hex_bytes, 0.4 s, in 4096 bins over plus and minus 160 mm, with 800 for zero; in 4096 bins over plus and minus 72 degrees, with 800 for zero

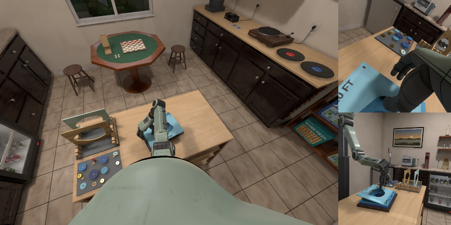R -158 868 430, 3 99 -15, -88 -4 -48, 56, tips 19 19 148, 31 94 150, 8 94 150, -13 49 80. Base. Camera 954, 0 80 59, 100 0 0

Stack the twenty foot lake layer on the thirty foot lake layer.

7EC7FA8AE7FE802805826800800800800800800800800800800800800800800800
